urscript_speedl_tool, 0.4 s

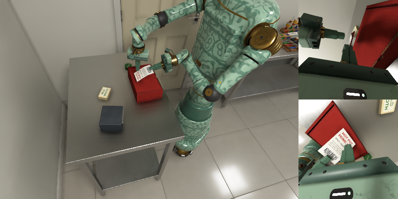R -24 645 770, 0 100 -1, -99 0 12, 0. L 59 655 785, -92 25 -29, 24 97 9, 0. Base. Camera 809, 5 77 64, 100 -7 0

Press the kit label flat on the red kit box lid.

speedl(in_tool([0.000, 0.000, 0.000, 0.00, 0.00, 0.00]), a=5) # right
rq_move(255) # right
speedl(in_tool([0.000, 0.026, 0.007, 0.00, 0.00, 0.00]), a=5) # left
rq_move(255) # left
set_base([0.000, 0.000, 0.000])
